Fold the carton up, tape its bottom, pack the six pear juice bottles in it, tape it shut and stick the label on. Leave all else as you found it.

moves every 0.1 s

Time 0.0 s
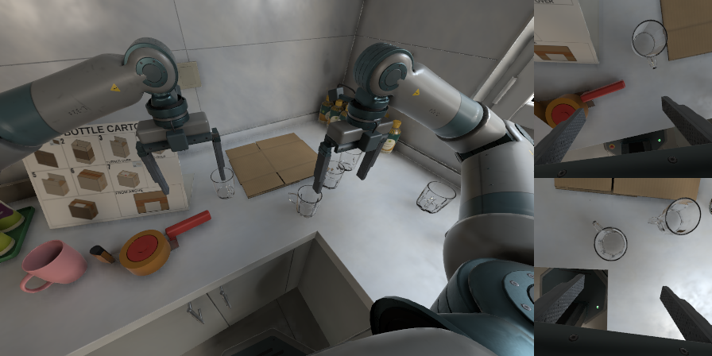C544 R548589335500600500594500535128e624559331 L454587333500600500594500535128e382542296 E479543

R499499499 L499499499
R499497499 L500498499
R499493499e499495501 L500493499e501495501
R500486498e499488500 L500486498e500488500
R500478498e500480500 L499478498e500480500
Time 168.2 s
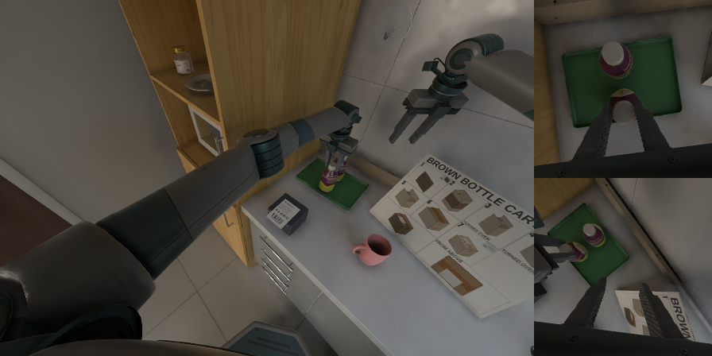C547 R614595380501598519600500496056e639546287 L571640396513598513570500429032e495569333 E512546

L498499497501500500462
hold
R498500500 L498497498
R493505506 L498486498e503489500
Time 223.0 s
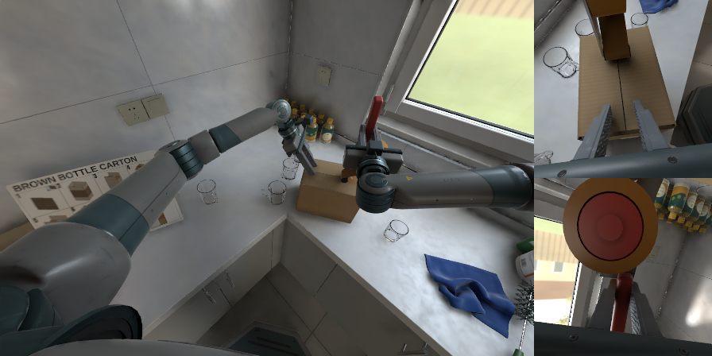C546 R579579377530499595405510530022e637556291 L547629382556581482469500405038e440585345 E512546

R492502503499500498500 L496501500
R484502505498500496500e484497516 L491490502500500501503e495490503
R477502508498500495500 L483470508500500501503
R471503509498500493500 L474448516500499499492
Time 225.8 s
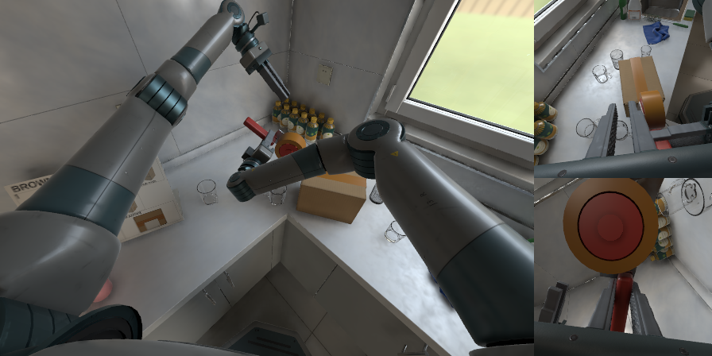C547 R504601400530500595446582517022e557560323 L517569408564574479469500405020e439547349 E512546

R504520498
R504522498
R503522498
R503521498
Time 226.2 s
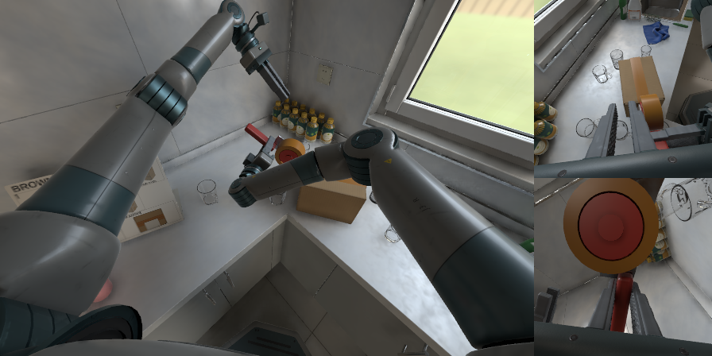C547 R504608400530500595446582517022e556564323 L517570408564574479469500405020e439547349 E512546

R503515498
R503509498
hold
hold
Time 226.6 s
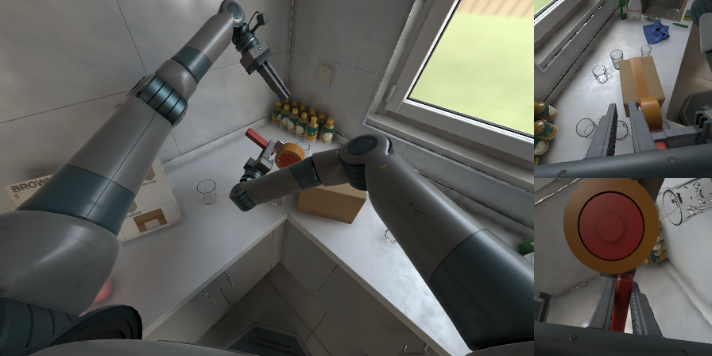C547 R504612400530500595446582517022e555567322 L517570408564574479469500405020e440547349 E512546

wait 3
L502499497
L503499497
L504499496
hold
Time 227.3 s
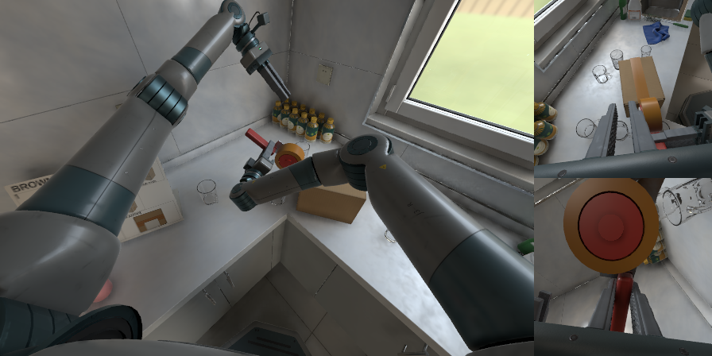C547 R504612400530500595446582517022e555567322 L518570408564574479469500405020e440547349 E512546

hold
hold
hold
R510488496502500504500
R517478494504500511500
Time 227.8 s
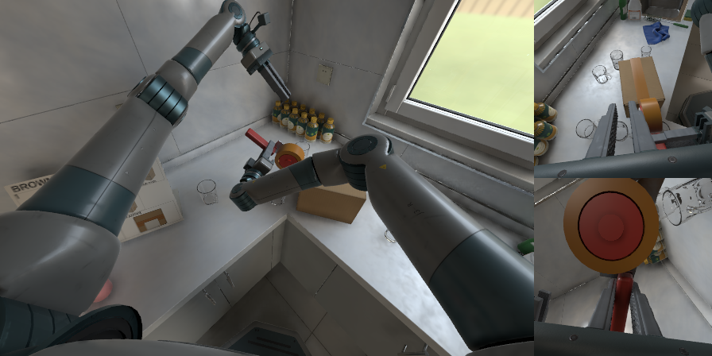C547 R504612400530500595445582517022e556567322 L518570408564574479469500405020e440547349 E512546

R526470492506500518500
R531468490507500521500
R533470489508501523500e541491499 L501498497
R531474489508501522500 Le504494500
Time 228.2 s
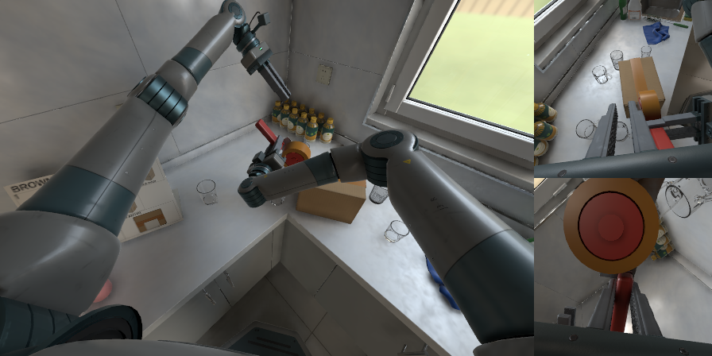C547 R512603397530501595428566522022e567564323 L518570408564574479469500405020e439547349 E512546

R523481492506501516500
R511488495
R492494501500500498500
R475497507498500491500
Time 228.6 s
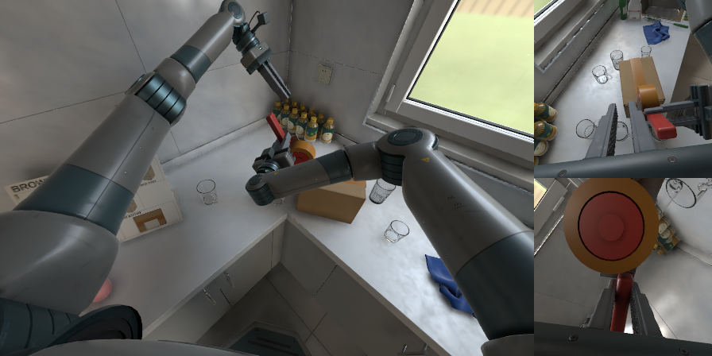C547 R517599396531500595420555525022e572563322 L518569408564574479469500405020e438546349 E512546

R463497511496500485500
R458497511495500483500
R458497511494500482500
R462498510494499482500
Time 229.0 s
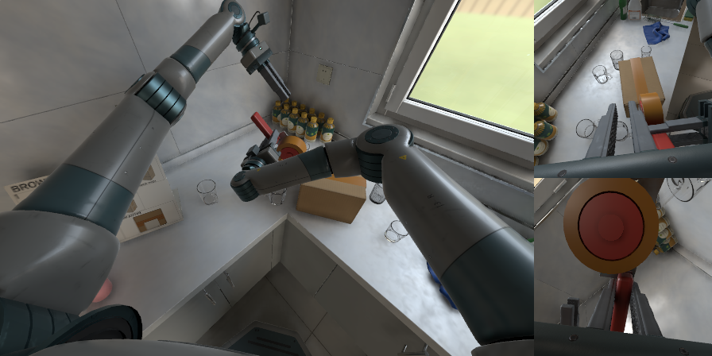C547 R505599400531500595430568523022e560562323 L518569408564574479469500405020e439546349 E512546

R473499507495499486500
R485499503
hold
R499498499
